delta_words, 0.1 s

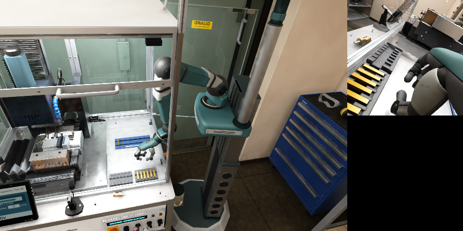R -98 948 795, -13 94 -31, -97 -19 -17, 10, tips 18 29 106, 18 65 108, 7 43 72. Base. Camera 1958, 4 62 79, 100 -7 0

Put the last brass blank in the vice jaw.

R left 49 away 48 tipaway 7 cw 2 tipleft 1 open 1t500500500i500500500m500500502 B500500500
